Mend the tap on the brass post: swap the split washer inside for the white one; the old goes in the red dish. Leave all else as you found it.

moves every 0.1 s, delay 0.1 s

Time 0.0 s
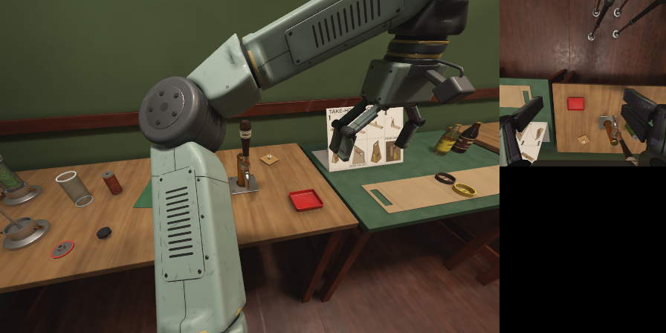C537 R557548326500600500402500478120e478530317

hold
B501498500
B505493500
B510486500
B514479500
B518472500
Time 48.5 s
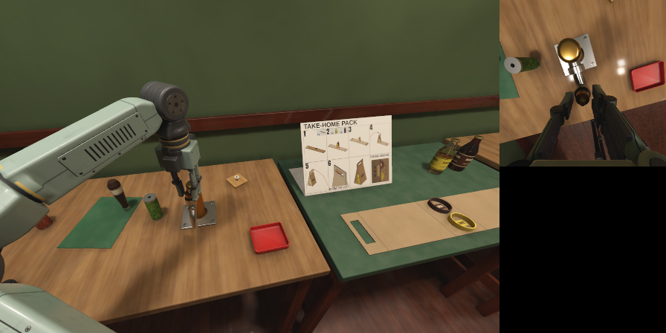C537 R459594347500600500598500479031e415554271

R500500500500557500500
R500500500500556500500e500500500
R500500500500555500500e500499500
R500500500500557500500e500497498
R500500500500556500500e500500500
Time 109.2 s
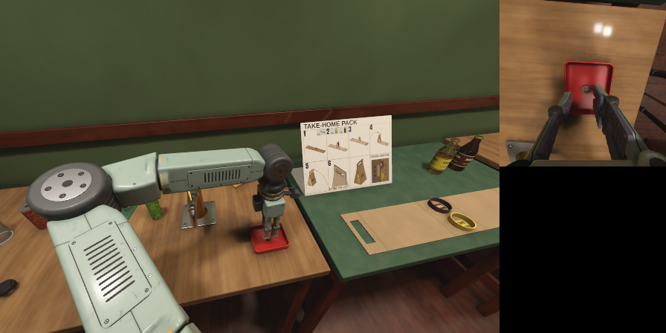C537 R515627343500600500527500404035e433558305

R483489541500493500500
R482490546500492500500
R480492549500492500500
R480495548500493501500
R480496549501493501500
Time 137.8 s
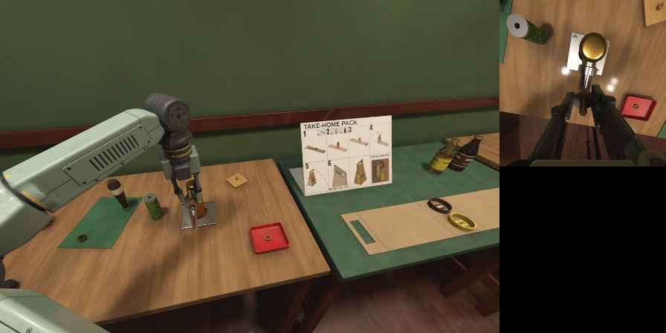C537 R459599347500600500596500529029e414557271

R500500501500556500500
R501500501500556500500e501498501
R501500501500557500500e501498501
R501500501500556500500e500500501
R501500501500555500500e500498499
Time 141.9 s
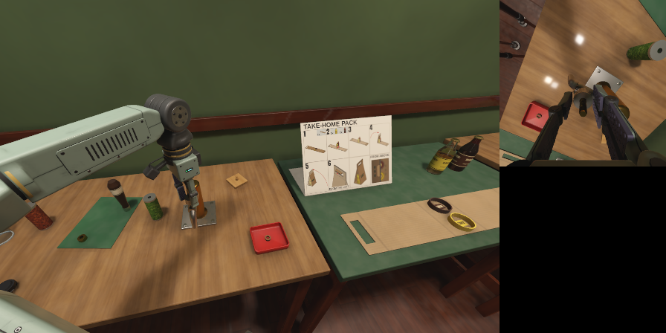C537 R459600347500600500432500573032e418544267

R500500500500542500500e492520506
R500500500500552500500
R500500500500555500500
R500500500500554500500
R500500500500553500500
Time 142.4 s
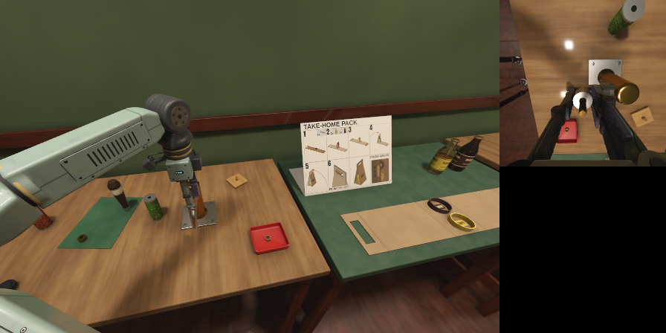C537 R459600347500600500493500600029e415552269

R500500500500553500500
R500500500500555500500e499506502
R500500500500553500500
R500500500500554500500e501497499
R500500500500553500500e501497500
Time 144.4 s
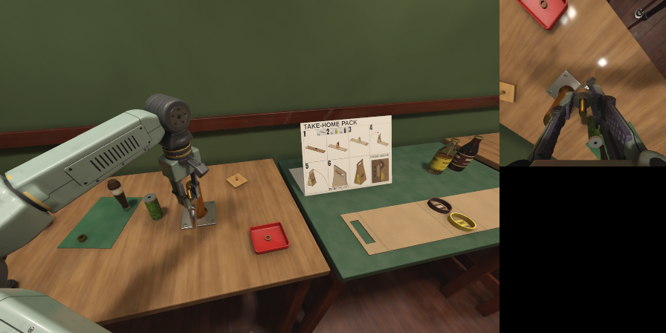C537 R459600347500600500436500423029e414557271

R501501500500554500500e500500500
R501501500500550500500e501496499
R501500500500532500500
R501500500500512500500
hold
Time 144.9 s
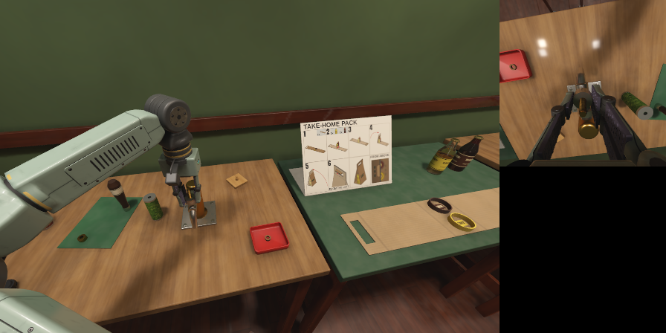C537 R459600347500600500400500499029e414558271

hold
R501500500500499500510
R501500500500496500500
R501500500500478500500
R499500500500458500500
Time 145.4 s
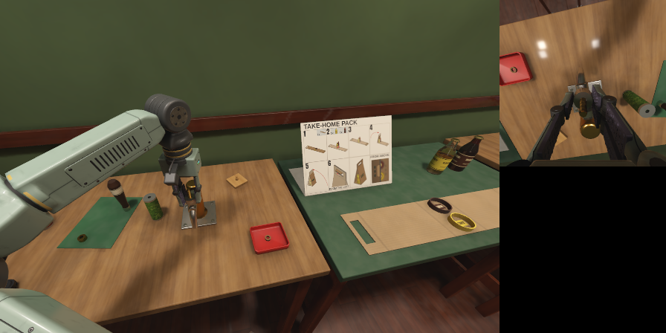C537 R459600347500600500400500499033e414558271

R499500500500448500500
R500500500500446500500
R500500500500446500500
R500500500500447500500e501494496
R500500500500447500500
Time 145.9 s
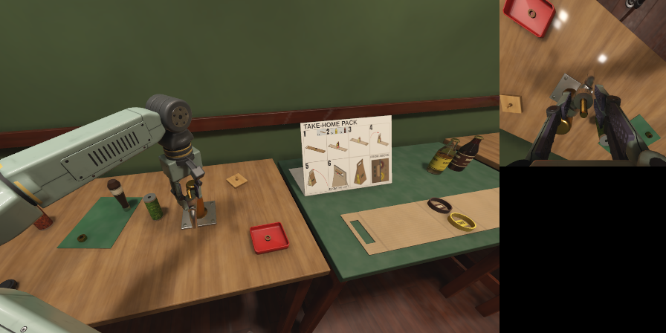C537 R459600347500600500437500422039e416549269

R500500500500447500500e500500500
R500499500500446500500e500499499
R500500500501446500500e498505500
R500500500500447500500e500499499
R500500500500446500500e498504501
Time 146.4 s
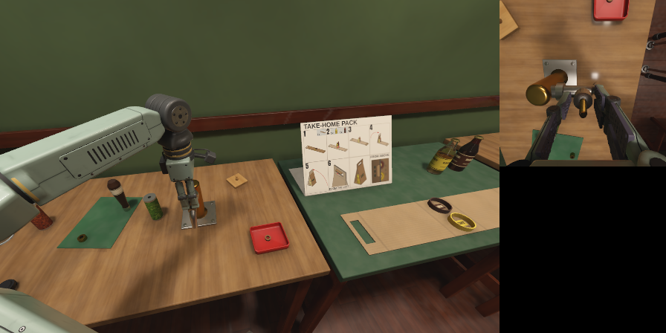C537 R459600347500600500529500404039e416549268

R500500500500447500500
R500501500500447500500e500500499
R500500500500447500500e500500499
R500500500500447500500e499503500
R500499500500446500500e500500500
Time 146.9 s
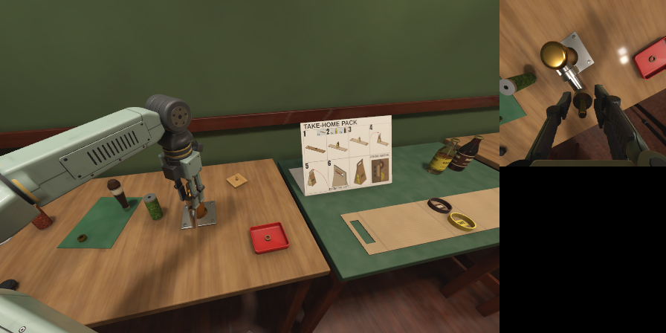C537 R459600347500600500596500471039e416549268

R500500500500446500500e499503500
R500500500500447500500e499501499
R500500500500446500500e501497499
R500500500500446500500e500499500
R500500500500447500500e500499500
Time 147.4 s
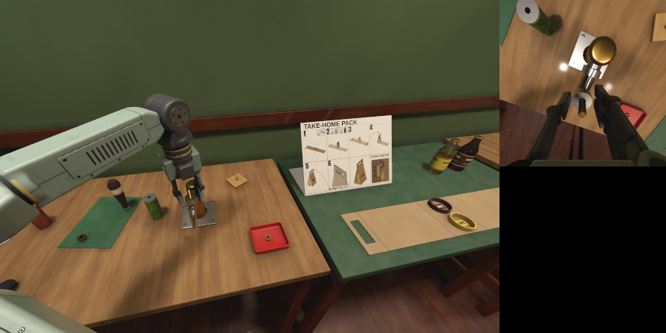C537 R459600347500600500577500564039e416549268

R500500500500446500500e499503501
R500500500500446500500e500500500
R500500500500446500500e500502501
R500500500500447500500
R500500500500446500500e505486496
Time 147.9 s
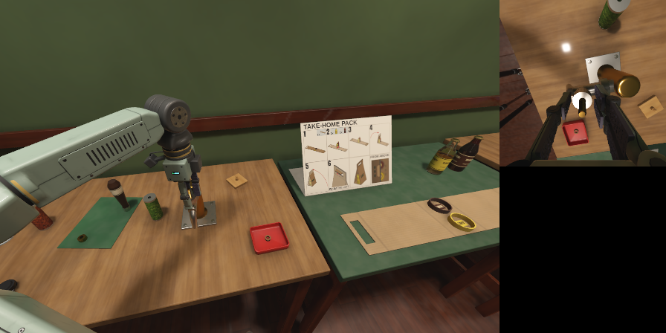C537 R459600347500600500491500600039e416549268

R500500499500451500461
R500500500500469500500
R500500500500492500500
R500500500500521500500
R500500500500544500500
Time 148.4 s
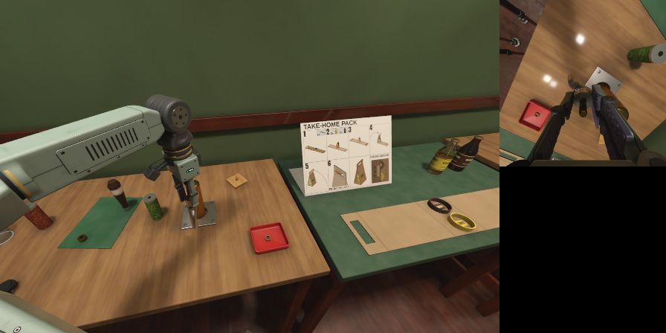C537 R459600347500600500432500573029e418543266

R500500500500554500500e492523507
R500500500500556500500
R500500500500556500500
R500500500500556500500
R500500500500555500500
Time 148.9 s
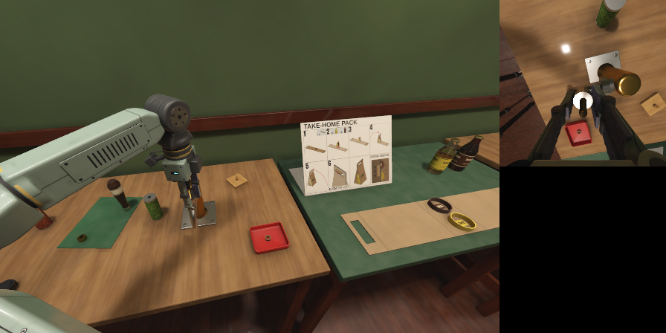C537 R459600347500600500516500599029e415553269

R500500501500555500500e499506503
R500500501500555500500
R500500501500556500500e501497500
R500500501500556500500
R500500501500555500500e501498501
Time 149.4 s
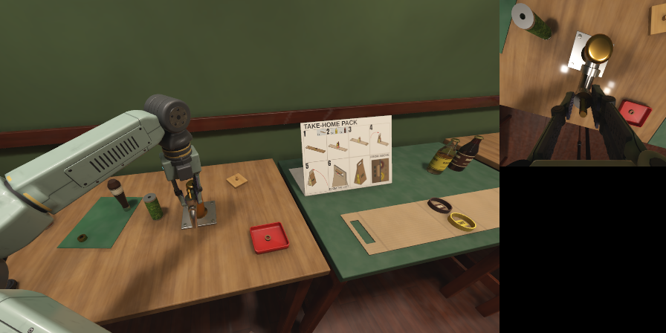C537 R459600347500600500592500539029e414557271

R501500501500555500500e501497500
R501500501500555500500
R501500501500549500500e501497500
R501500501500542500500
R501500501500533500500
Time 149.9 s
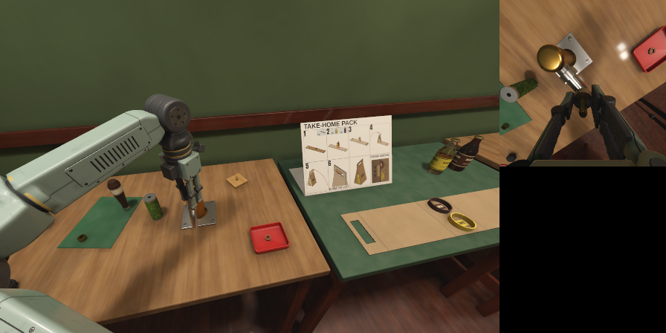C537 R459600347500600500584500445029e414557271

R501500501500528500500e500503503
R501500500500522500500e501494498
R501500500500518500500e502489496
R500500500500515500500
R500500500500512500500
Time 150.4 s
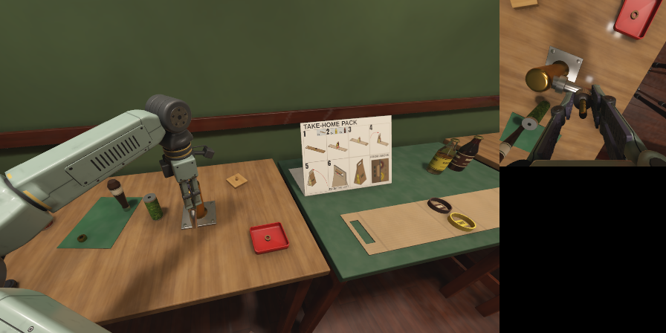C537 R459600347500600500550500413029e414556271

R499500500500508500500
hold
hold
R500500500500501500510
hold
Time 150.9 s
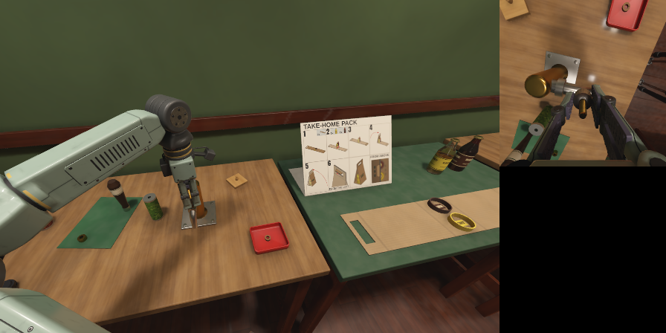C537 R459600347500600500540500408029e414557271

hold
hold
R500500500500499500500
R500497500500492500500
R500492500500484500500
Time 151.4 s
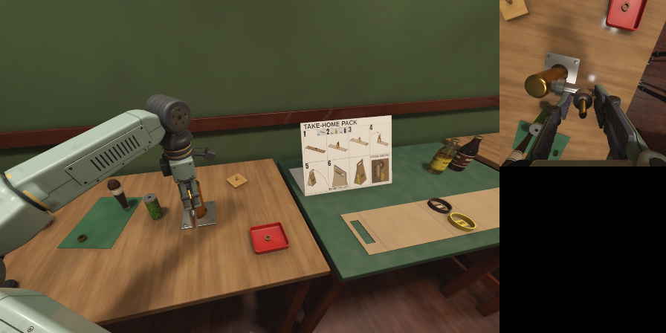C537 R459600347500600500540500408039e414557271

R500487500500481500500
R500483500500480500500
R500479500500480500500
R499477500500480500500
R500479500500481500500
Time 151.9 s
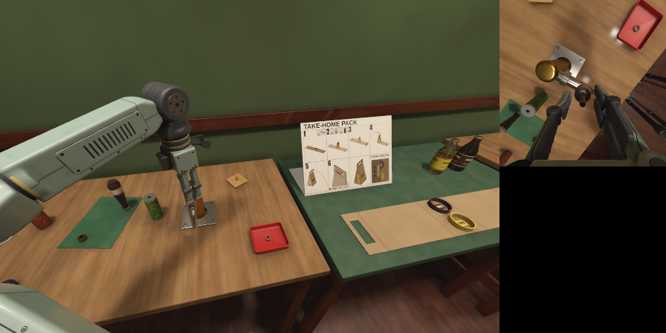C537 R459593347500600500568500427039e416550270

R498482500500481500500
R491486499500480500500
R481491498500480500500
R468497498500480500500
R458504497500481500500
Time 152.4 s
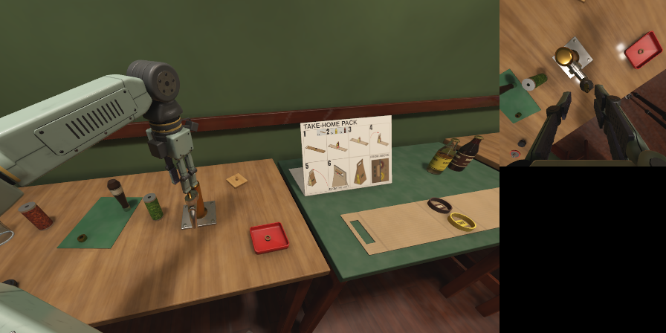C537 R455584347500600500590500456039e418543267

R451509496500480500500
R448512496500480500500
R447514496500481501500
R447517496500481501500
R449518496500480500500
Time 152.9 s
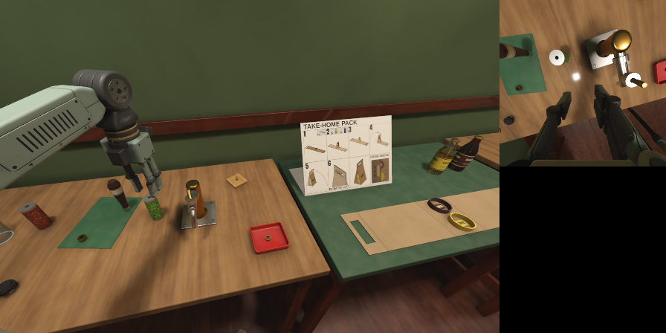C537 R429588345500600500600500490039e415545258

R449519496500480500500
R449520496500481501500
R449522496500480501500
R451523497500480501500
R452524497500481501500
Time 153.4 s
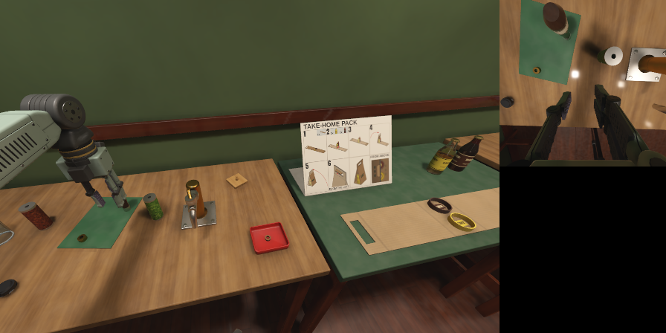C537 R402599343501600500596499527039e413551255

R452526497500481501500
R454528497501481501500
R456532497500480501500
R461532498500480501500
R468532498500480501500
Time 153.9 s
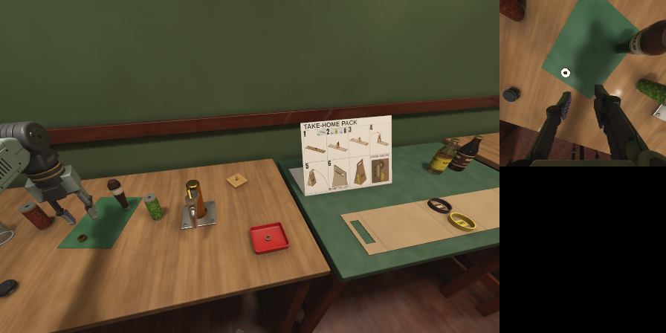C537 R377613341501600500581500559039e410559258

R478529499501481501500
R488523500501481501500
R495517500500482501500
R498510500500488500500
R500503501
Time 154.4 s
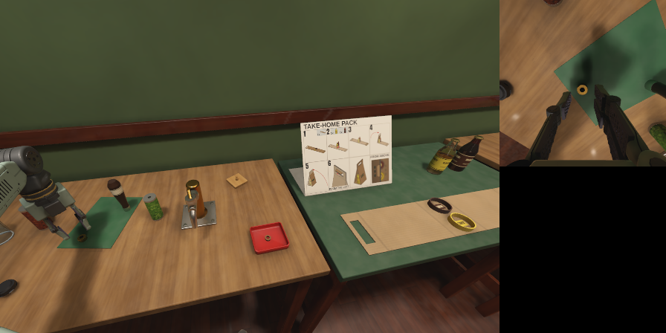C537 R366627340500600500555500584039e409566261

hold
hold
R500506500500499501500
R499512500500497501500
R500517500500496500500
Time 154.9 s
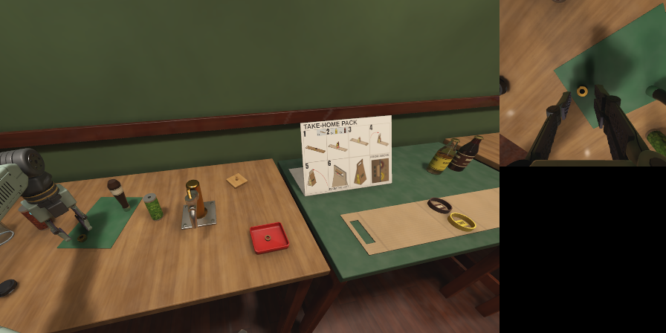C537 R366629341500600500551500586039e409567261

R500518500500496500500
R500515499
R500508499500499500500
R500503500
hold
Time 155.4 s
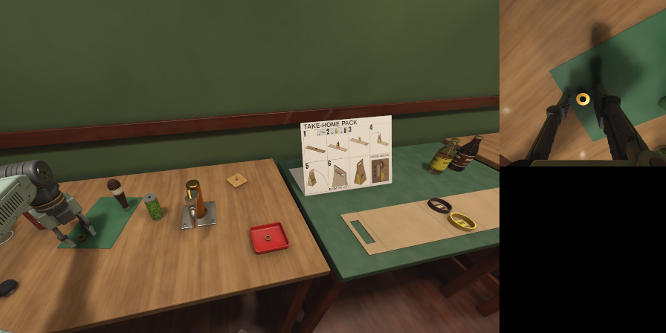C537 R366636340500600500546500589039e408570260

hold
R500500500500500500461
hold
hold
hold
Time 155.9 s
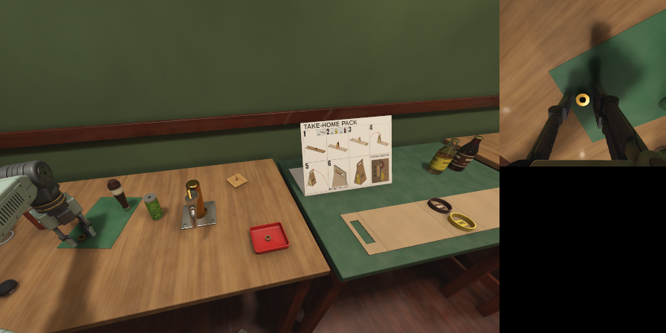C537 R366636341500600500546500589032e408570261

hold
hold
hold
hold
hold
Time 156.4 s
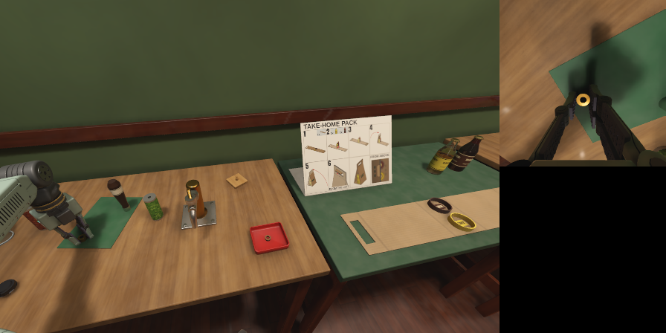C537 R366636341500600500546500589020e408570261

hold
R501498500
R500495500500499500500
R500490500500495500500
R501485500500490500500
R503480500500488500500
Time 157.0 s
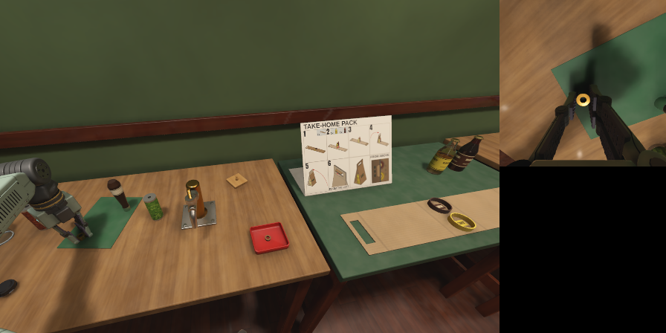C537 R366634341500600500542500591020e409569261

R507475500500488500500
R516471501500488500500
R525466502500487500500
R534464503500487499500
R539465503499487499500
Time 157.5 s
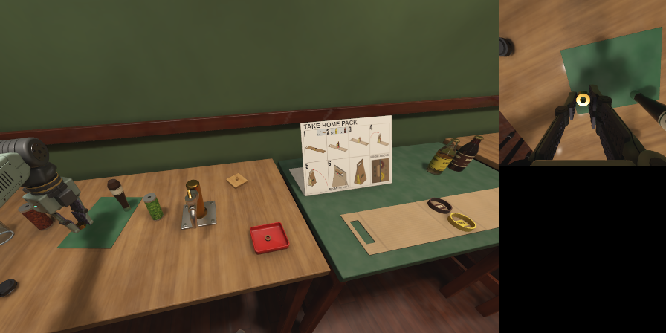C537 R375619341499600501520500598020e410561258

R543468503499488499500
R546470504500488499500e506481494
R547471504500487499500e504488495
R546473503500487499500e505487496
R548475504500488499500e504491500
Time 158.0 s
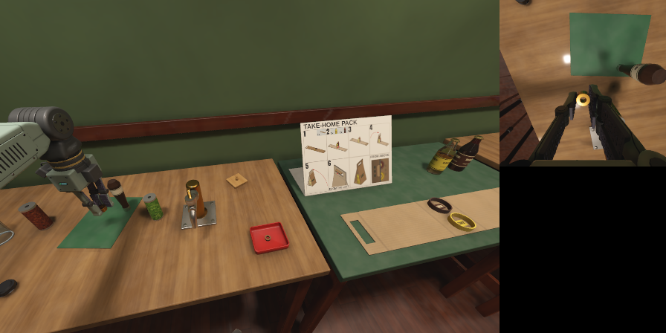C537 R398602343500600500497500600020e413550254

R550476504499488500500e503495503
R550477504499488499500e505490506
R549478504500488499500e504492508
R550478504500487499500e503496511
R550480504500487499500e505494513
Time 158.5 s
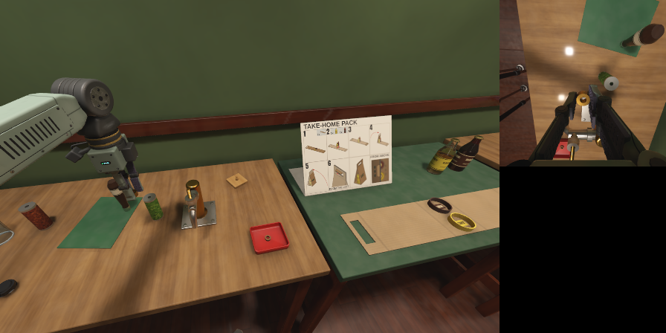C537 R424590345499600500475500597020e415544255

R551482505500488499500e504497517
R552483504500488500500e506494519
R549487504500487500500e509489517
R543491503500487499500
R532499503500488499500
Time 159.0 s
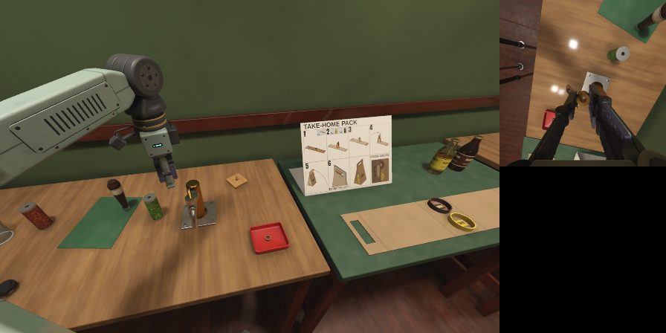C537 R450581346499600500453499588020e419540263

R523505502500488499500e502500510
R513510501500487499500e496511509
R504513501500488500500e495511505
R499511500500493500500
R500506500
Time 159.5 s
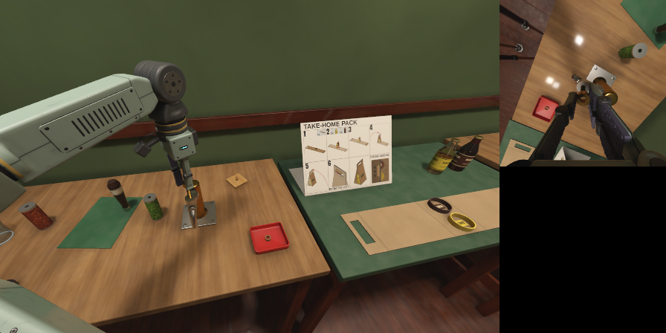C537 R459585347500600500435500576020e420541268

R500502500
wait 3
R500500500
R500501500
R500503500
R500505500
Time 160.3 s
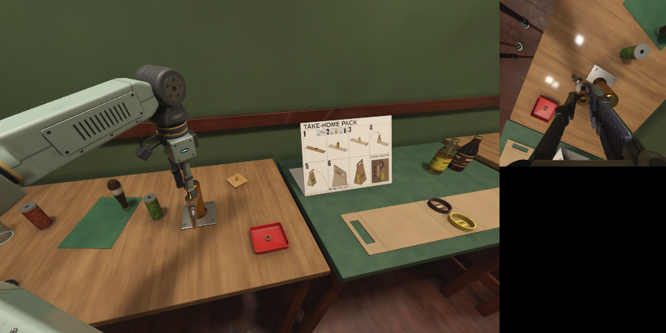C537 R459586347500600500435500576020e419542268

R500505500
R500505500
R500506500
R500506500
R500505500
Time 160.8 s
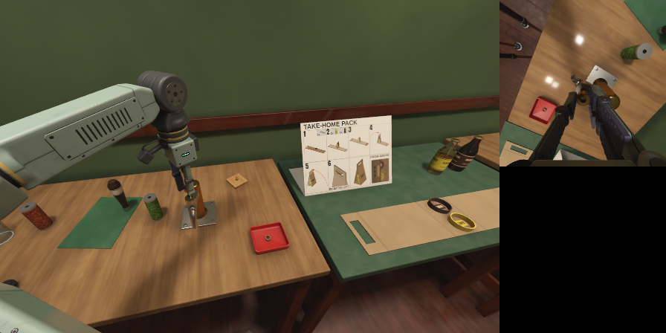C537 R459589347500600500435500576020e419543267

R500505500
R500505500
R500505500
R500505500
R500505500
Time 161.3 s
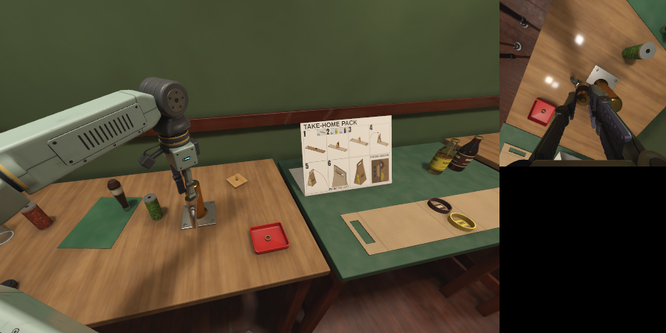C537 R459592347500600500435500576020e418544267

R500504500
R500502500
hold
hold
R500501500500507500500
R500501500500517500500
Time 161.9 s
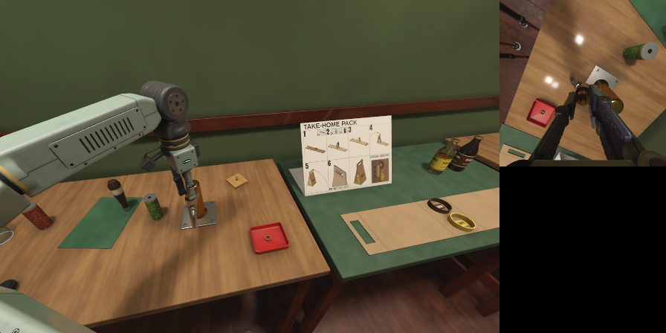C537 R459593347500600500435500576020e418544267

R500501501500533500500
R500501501500547500500e494521510
R500501501500554500500
R500501501500554500500
R500501501500556500500e498508504
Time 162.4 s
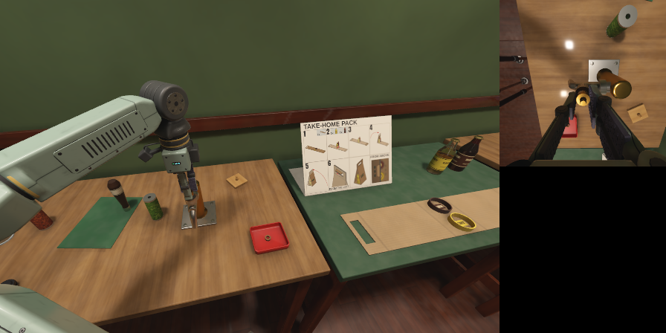C537 R459593347500600500492500600020e415551270

R500501501500555500500
R500501501500556500500e500502501
R500501501500555500500e501499501
R500501501500555500500e501497499
R501501501500555500500e500500500
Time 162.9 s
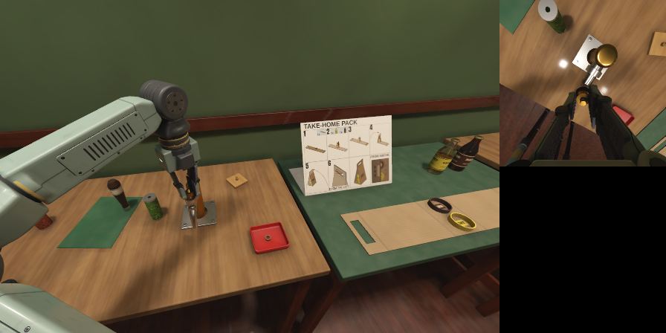C537 R458593347500600500579500561020e415554271

R501501501500554500500e499504502
R501501501500555500500e500500501
R501501501500555500500e500500500
R501501501500554500500e500499499
R501501500500554500500
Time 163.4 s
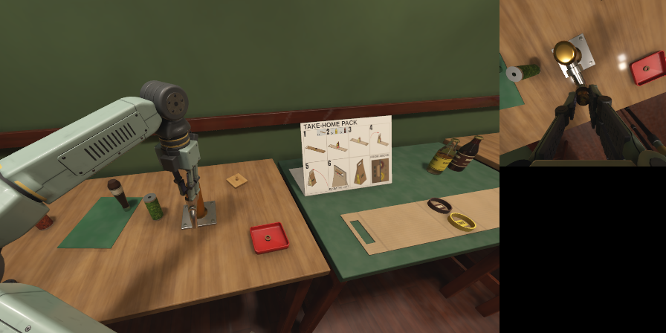C537 R458593348500600500594500466020e415554272

R501501500500555500500e500499500
R501501500500555500500e500500500
R501501500500554500500e501496498
R501501500500555500500e500501500
R501501500500555500500e500500500
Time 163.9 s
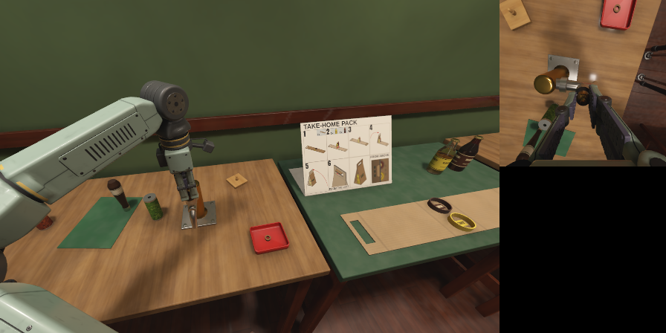C537 R459593347500600500523500403020e415554272

R501501500500555500500e499502500
R501501500500554500500e500499499
R500501500500554500500e500500500
R500501500500554500500e499503501
R500501500500554500500e500500500
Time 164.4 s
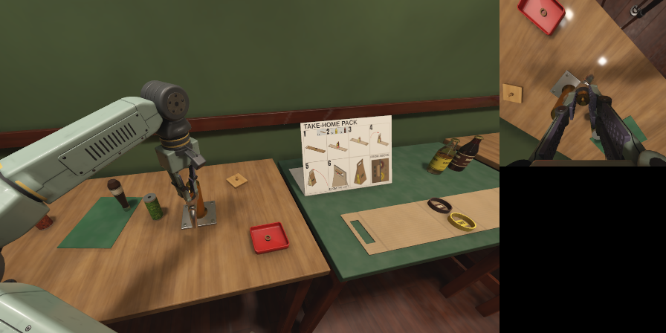C537 R459593347500600500431500428020e415554272

R500501500500554500500
R500501500500554500500e499504501
R500501500500551500500e500500500
R500501500500531500500
R500501500500512500500
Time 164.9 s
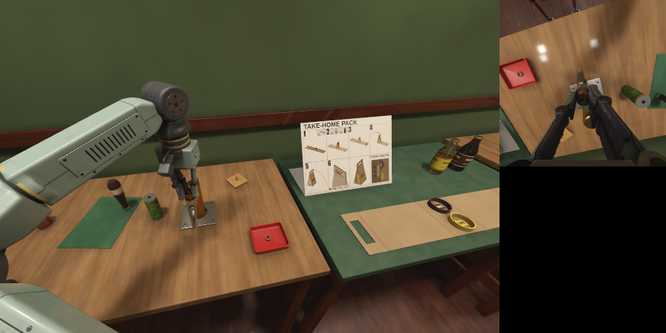C537 R459593347500600500401500516020e414556272

hold
hold
R500501500500500500511
R500500500500496500500
R500500501500476500500
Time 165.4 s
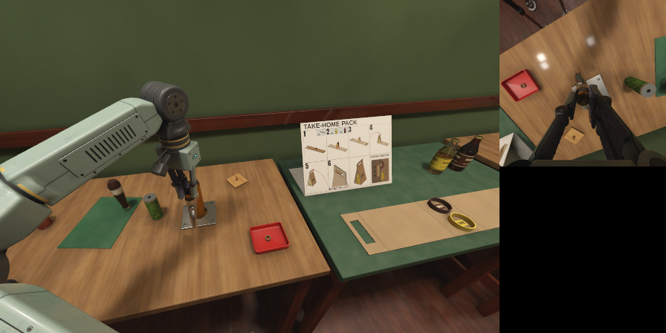C537 R459593347500600500404500527021e414556272

R500499501500456500500e505481493
R500500500500445500500
R499500500500443500500
R500500500500445500500e504487496
R500499500500445500500e502493497
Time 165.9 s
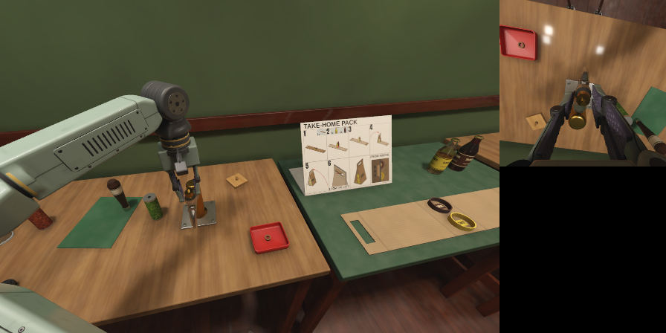C537 R459593347500600500411500455031e417548269

R500500500500443500500e500499499
R500500500500444500500e500499499
R500500500500444500500e499503502
R500500500500443500500e500499498
R500500500501443500500e499501499
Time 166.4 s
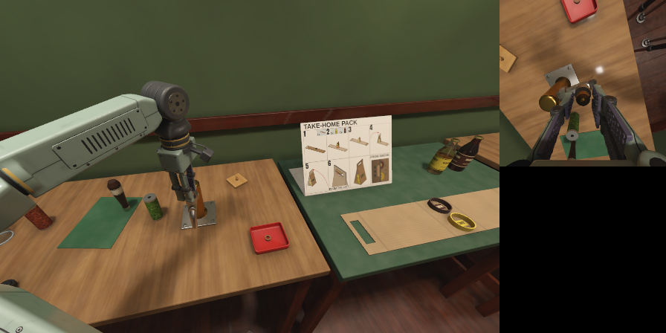C537 R459593347500600500491500400031e417546269

R500500500500445500500e500500499
R500500500500444500500e499503501
R500500500500444500500e501499501
R500500500500444500500e500500500
R500500500500445500500e501497499
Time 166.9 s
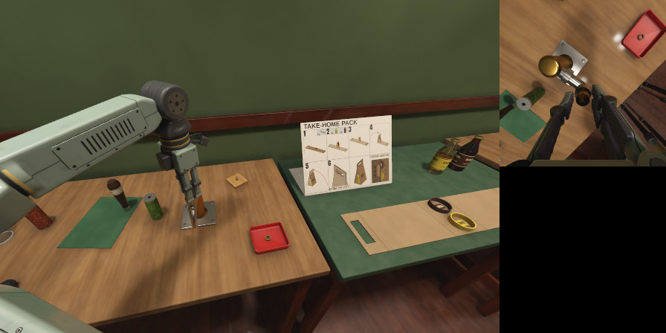C537 R459593347500600500581500441031e417546268

R500500500500444500500e500500500
R500500500500444500500e499503501
R500500500500444500500e500501500
R500500500500444500500e500499500
R500500500500443500500e500498499
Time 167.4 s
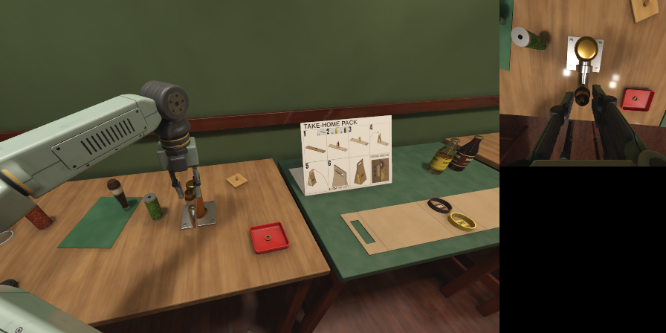C537 R459593347500600500593500537031e417546268

R500500500500444500500e499503501
R500500500500443500500e501499500
R500500500500444500500e500501501
R500500500500444500500e501496499
R500500500500444500500e500501501
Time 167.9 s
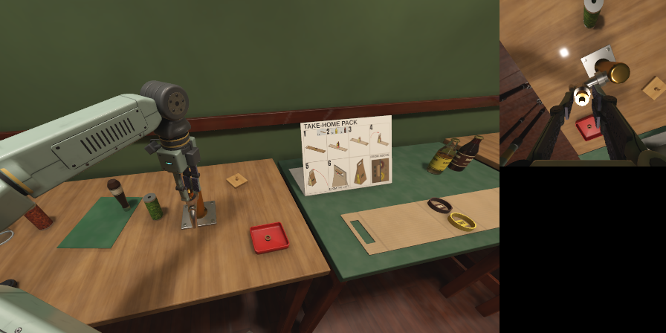C537 R459593347500600500515500599031e417546268

R500500500500445500500e502496499
R500500500500448500469
R500500500500467500500
R500500499500492500500
R500500500500521500500
